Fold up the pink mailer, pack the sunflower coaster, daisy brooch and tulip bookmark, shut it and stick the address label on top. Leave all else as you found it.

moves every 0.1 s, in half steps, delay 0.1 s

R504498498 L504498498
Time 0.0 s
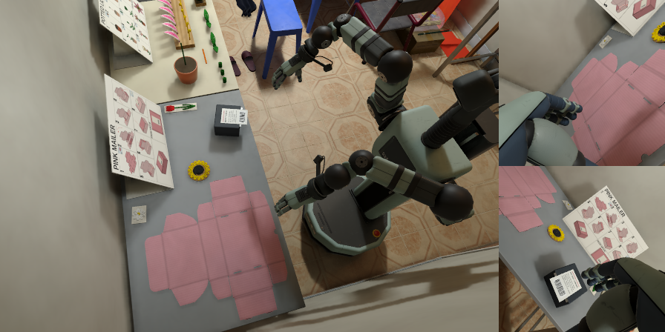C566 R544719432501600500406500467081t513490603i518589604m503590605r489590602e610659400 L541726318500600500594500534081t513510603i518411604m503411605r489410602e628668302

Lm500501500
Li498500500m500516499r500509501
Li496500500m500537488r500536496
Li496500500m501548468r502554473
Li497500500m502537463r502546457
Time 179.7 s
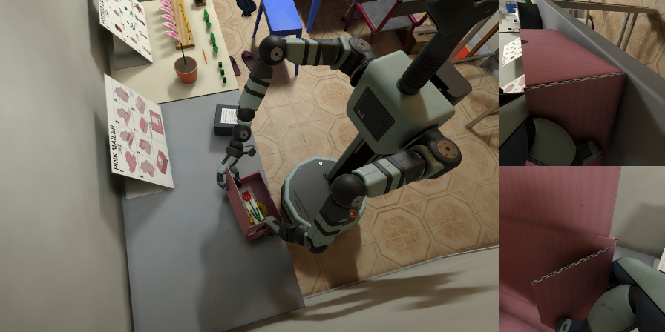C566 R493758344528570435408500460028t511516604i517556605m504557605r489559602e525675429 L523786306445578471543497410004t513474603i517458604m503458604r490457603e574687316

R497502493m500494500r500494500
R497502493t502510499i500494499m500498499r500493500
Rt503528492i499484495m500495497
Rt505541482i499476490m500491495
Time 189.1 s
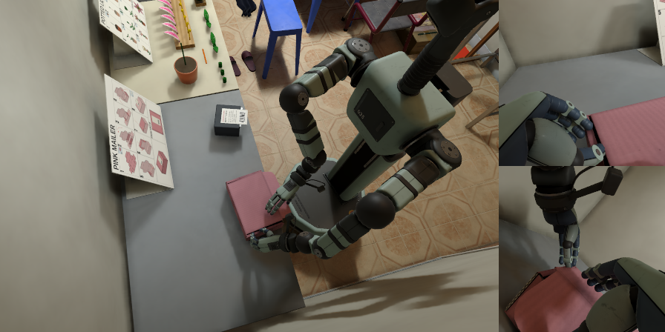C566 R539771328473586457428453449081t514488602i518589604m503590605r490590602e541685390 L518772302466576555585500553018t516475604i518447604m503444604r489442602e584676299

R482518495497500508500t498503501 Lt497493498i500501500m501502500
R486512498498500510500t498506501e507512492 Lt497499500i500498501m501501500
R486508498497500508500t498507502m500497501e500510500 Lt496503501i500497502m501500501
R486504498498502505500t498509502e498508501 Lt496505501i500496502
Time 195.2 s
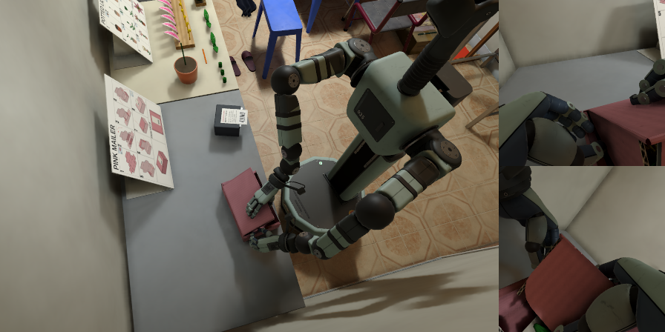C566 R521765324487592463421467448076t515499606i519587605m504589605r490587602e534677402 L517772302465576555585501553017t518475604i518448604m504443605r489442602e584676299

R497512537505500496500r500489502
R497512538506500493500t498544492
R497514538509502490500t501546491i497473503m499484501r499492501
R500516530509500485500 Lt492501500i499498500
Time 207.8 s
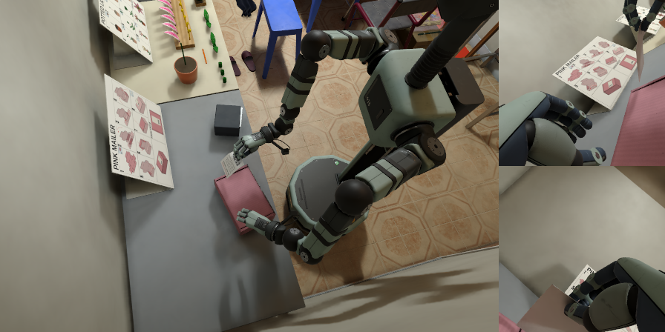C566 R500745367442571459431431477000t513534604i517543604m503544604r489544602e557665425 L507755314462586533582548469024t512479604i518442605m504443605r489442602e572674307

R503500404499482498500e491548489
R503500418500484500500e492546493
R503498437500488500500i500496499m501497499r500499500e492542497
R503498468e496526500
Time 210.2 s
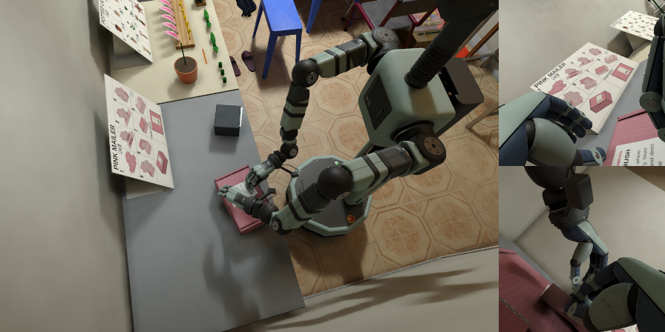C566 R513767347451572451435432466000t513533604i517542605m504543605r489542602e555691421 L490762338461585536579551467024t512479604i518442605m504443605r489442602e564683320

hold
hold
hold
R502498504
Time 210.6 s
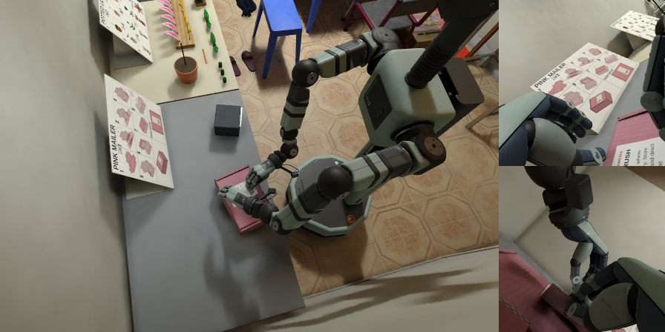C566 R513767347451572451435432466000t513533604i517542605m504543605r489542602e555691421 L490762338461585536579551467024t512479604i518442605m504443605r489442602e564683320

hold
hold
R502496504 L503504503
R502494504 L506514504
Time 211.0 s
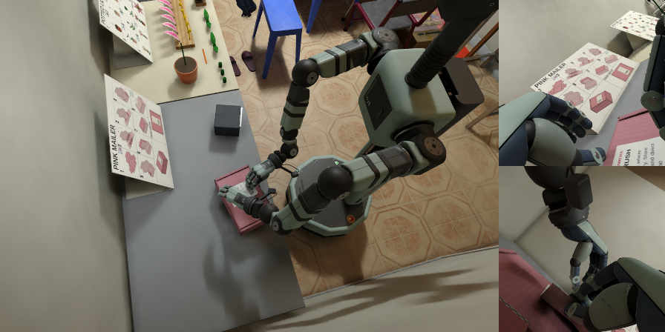C566 R513766347451572451435432466000t513533604i517542605m504543605r489542602e555691421 L490762338461585536579551467024t512479604i518442605m504443605r489442602e564683320

R502496504 L506522504
R501500502 L503524503
R501504502 L501524502
L501520502
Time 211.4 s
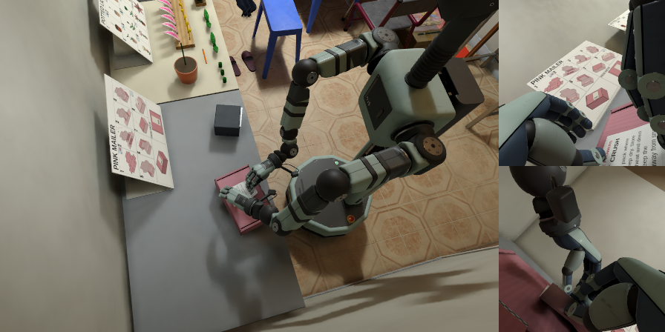C566 R513766347451572451435432466000t513533604i517542605m504543605r489541602e555691422 L491767339461585536579551466024t512479604i518442605m504443605r489442602e564686320

R503502503 L503510503
Rt500508498m500497498r501498499 L503508503
R501500502 Lt500504501
hold
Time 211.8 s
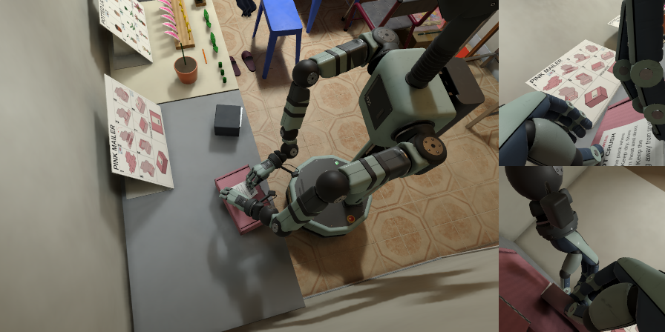C566 R513767347451572451435432466000t513533604i517542605m504543605r490542602e555691421 L491769339461585536579551467021t513475603i518442605m504443605r489442602e564689320

Rt500506498i500497499m500498499r500499499 Lt499506501
Rt500502499i500499500m500499500r500499500
Rt500499500i500501500m500501500r500501500 Lt499507502
Lt499508502
Rt500499500i500501500m500501500r500501500
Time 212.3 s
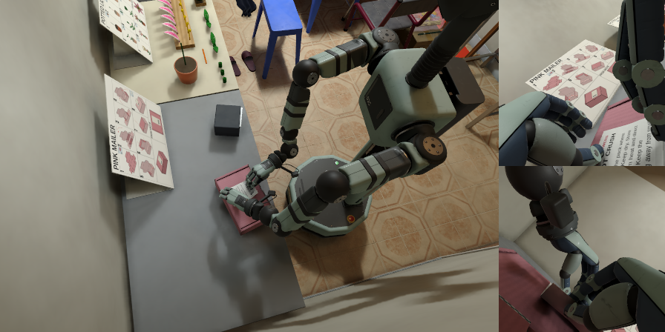C566 R513767347451572451435432466000t513533604i517543605m504543605r490542602e555691421 L491769339461585536579551467021t513476603i518442605m504443605r489442602e564689320

Rt500499500i500502500m500502500r500502500 Lt499509501
Rt500496500i500503500m500503500r500504500
Rt500491500i500508500m500508500r500508500 Lt499510501
Rt500487499i500510500m500510500r500509500
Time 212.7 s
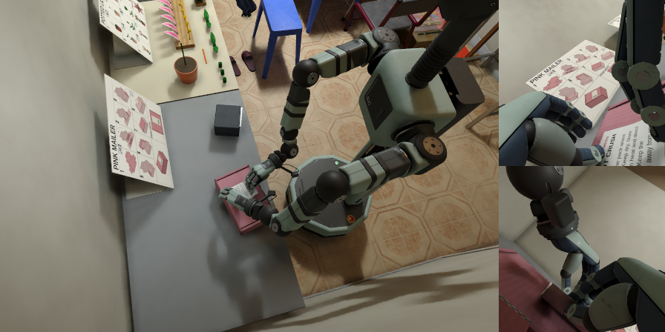C566 R513767347451572451435432466001t513532604i517545605m504545605r490544602e555691421 L491769339461585536579551467022t513476604i518442605m504443605r489442602e564689320

Rt500488499i500509500r500509500 Lt499510502
Rt500491499r500507500 Lt499511502
hold
Rt500497500 L503508503
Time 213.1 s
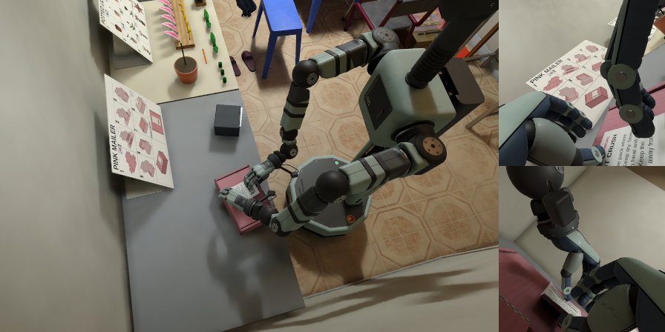C566 R512767347451572451435432466023t513519604i517555605m504555605r490554602e555692421 L491768339461584536579551467022t513477604i518442605m504443605r489442602e564689320

Rt500498501 Lt498511501
Rt500501501 Lt498512501
Rt500505501
Rt500506500
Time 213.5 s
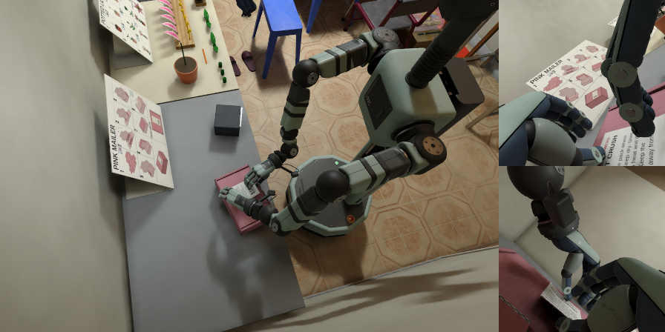C566 R513767347451572451435432466026t513517604i517555605m504555605r490556602e555691421 L490768339461584536579551467023t513478605i518442605m504443605r489442602e564689320

Rt500505500
Lt499512501
hold
R500500500
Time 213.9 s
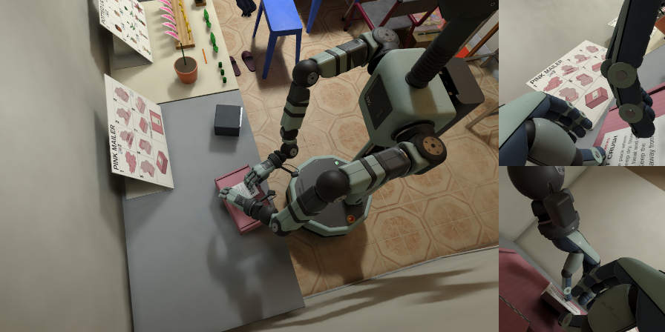C566 R513767347451572451435432466021t513522604i517555605m504555605r490556602e555691421 L490768339461584536579551467023t513478605i518442605m504443605r489442602e564689320

hold
hold
hold
R509498505
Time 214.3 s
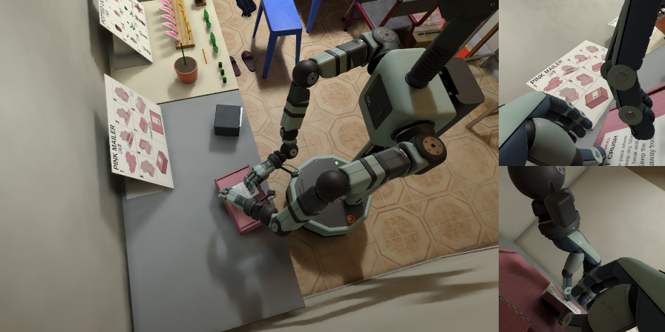C566 R513767347451572451435432466020t513523604i517555605m504555605r490556602e555692421 L490768339461584536579551467023t513478605i518442605m504443605r489442602e564689320

R517496510 L504512500t498513500
R527494516
R537498523 L505512502t498513501
R548510533499498494500
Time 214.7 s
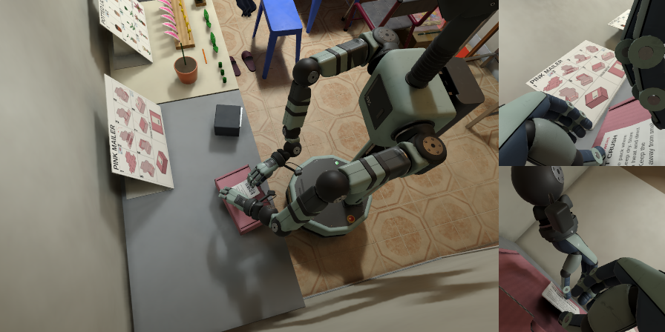C566 R516766349451572451435432466020t513523604i517555605m504555605r490556602e555690421 L490768339461584536579551467023t513478604i518442605m504443605r489442602e564689320

R553524540501496487500
R536542541501494478500e489510520
R512552536501492473500e483526536 Lt498514501
R488552523501494478500
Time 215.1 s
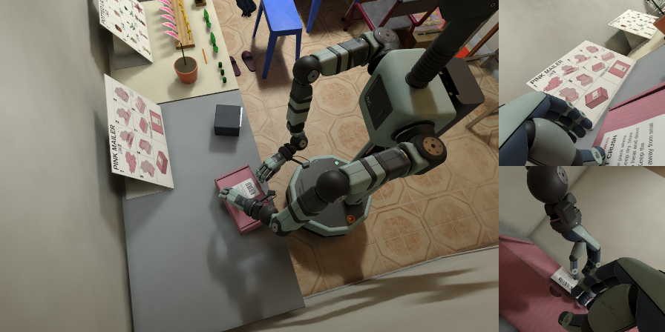C566 R526773357461578450428441463020t513523604i517555605m504555605r490556602e555688422 L491768339460584536579552467023t513478604i518442605m504443605r489442602e564689320

R478540505501496487500 L505512502
R484524498m500501501 L521512508
Rm500503501 L537514514
Rm499504502 L547514523t501515502
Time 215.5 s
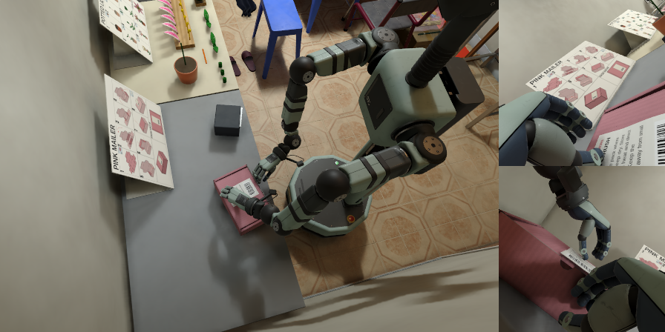C566 R523780359469581449425447461019t513523604i517555605m504552604r490554602e553694426 L493768340460584536579552467023t510478604i518442605m504443605r489442602e564688320

L553514526t502515502
Rm499505502r499503500 L556514528t503516502
Rm499506501 L556514528t504517502
Rm499506501r499503501 L552514527t504518502
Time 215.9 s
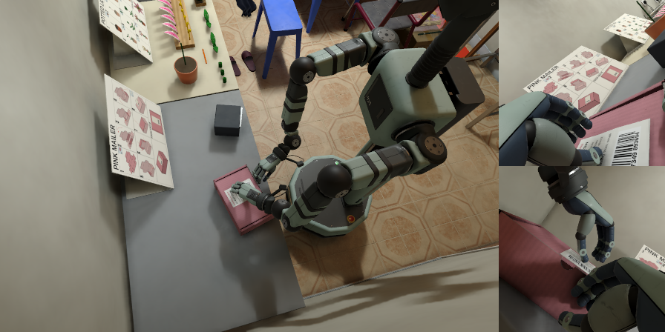C566 R524780359469581449425447461019t513523604i517555605m503553605r490555602e553694426 L503769345460584536579552467022t511477604i518442605m504443605r489442602e564684322

L546514523
Rm500507502r500503501 L537514519t504517501
L528514514t504517501
L517512510t504518501
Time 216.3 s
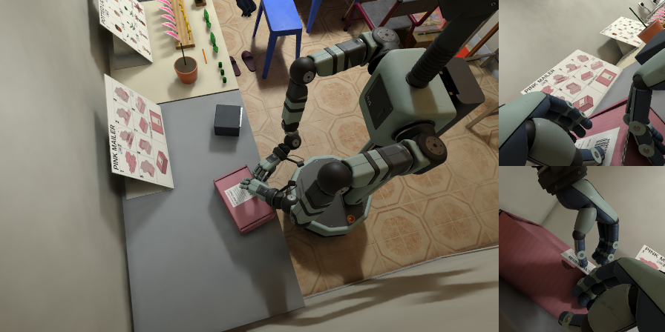C566 R524780359469581449425447461019t513523604i517555605m503554605r489556602e553694426 L510769349460584536579552467023t512478604i518442605m504443605r489442602e563682323

Rm500507502
hold
Rm500507502
R495492502m500508502 L507508501
R499466522503500497500 L512478492498500496500
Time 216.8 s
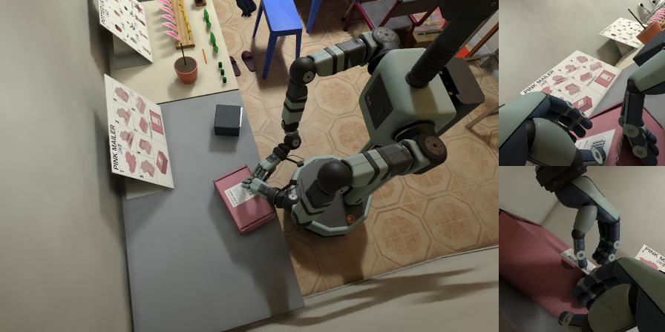C566 R524781359469581449425447461020t513523604i517555605m503554605r490556602e553694426 L511769349460584536579552467024t512479604i518442605m504443605r489442602e563682323

R503436547508502494500 L518450481
R494420564512502492500m499502500r500499500 L529444461496496495500t500505500
R480418568513504490500m500496499 L544456441493494494500t498490499
R465422568514504487500m500494498 L550468430492494493500t497486499e531456456
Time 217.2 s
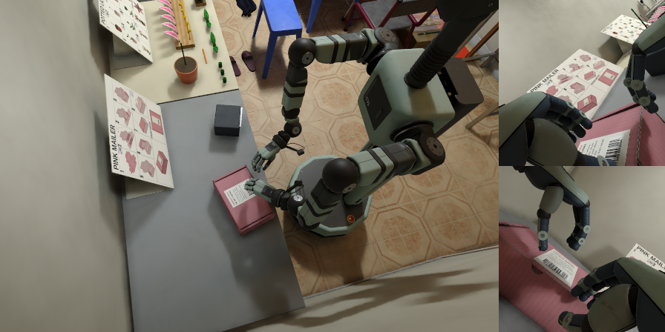C566 R522768369473585455422453459023t513523604i517556605m503561607r489557602e551680433 L515760343463587533581548467038t515493606i518442605m504443605r489442602e565673322

R453428567516504486500 L548474426492494493500t498488499e532460455
R441436564516504486500 L545476425491494491500e532462464
R433442561516504486500m500499500 L546476427491494491500e541460455
R440452553516502486500 L547476429492494493500e544462456
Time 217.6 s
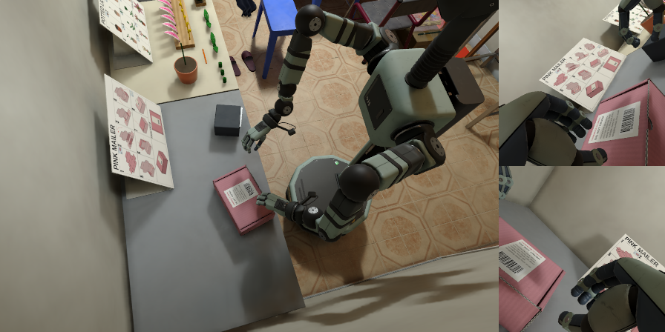C566 R511754383480592466417466457020t513523604i517556605m503556605r489557602e554661447 L526755327466590527586541468025t513480605i518442605m504443605r489442602e572663313

R455462542513502490500 L548474430492494493500
R476478524 L541478440492494493500
L530484454495496494500
L517492475
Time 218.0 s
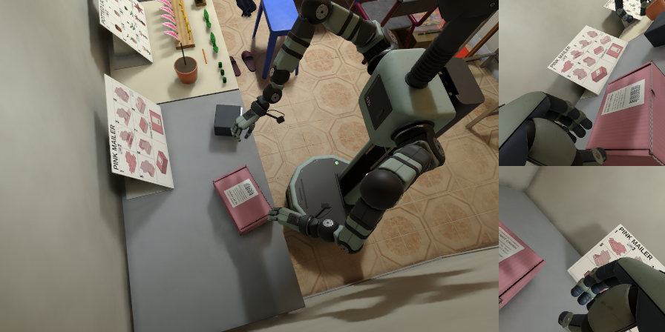C566 R503747390485595473414474455020t513523604i517556605m503556605r489557602e557654452 L534751314470593521589536470025t513480605i518442605m504443605r489442602e581656306

L506496493
hold
hold
hold
hold
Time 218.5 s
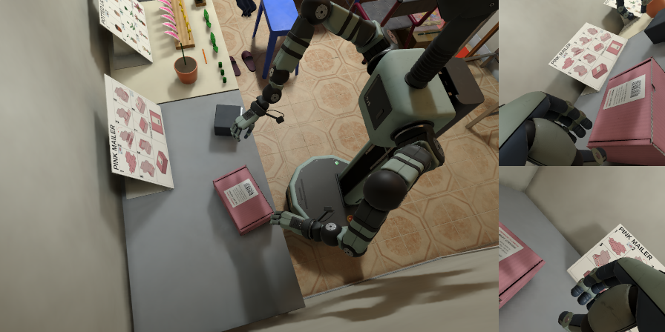C566 R503748390485595473414474455020t513523604i517556605m503556605r489557602e557654452 L536750311471594520589534471025t513480605i518442605m504443605r489442602e582654305

hold
R503498503 L502498504
hold
hold
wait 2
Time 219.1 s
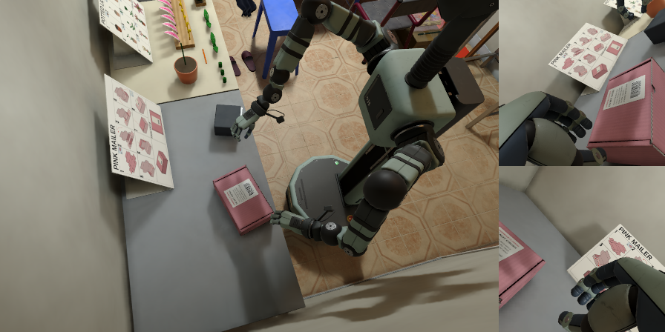C566 R503747390485595473414474455020t513523604i517556605m503556605r489557602e557654452 L536750311471594520589534471025t513480605i518442605m504443605r489442602e582654305

hold
hold
hold
hold
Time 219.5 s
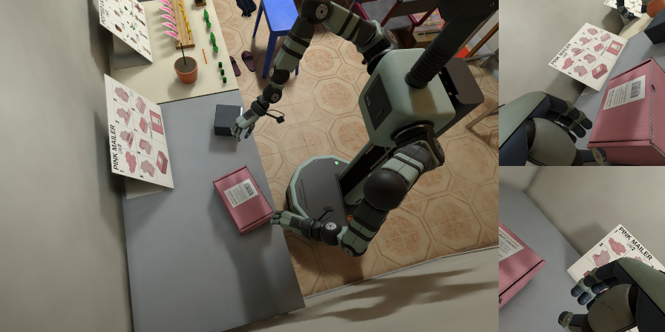C566 R503747390485595473414474455020t513523604i517556605m503556605r489557602e557654452 L536750311471594520589534471025t513480605i518442605m504443605r489442602e582654305

hold
hold
hold
hold
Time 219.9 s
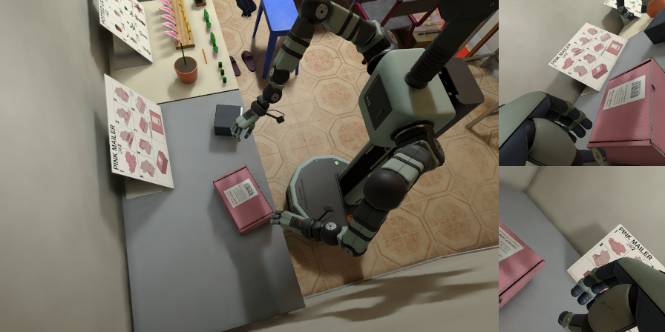C566 R503747390485595473414474455020t513523604i517556605m503556605r489557602e557654452 L536750311471594520589534471025t513480605i518442605m504443605r489442602e582654305

done
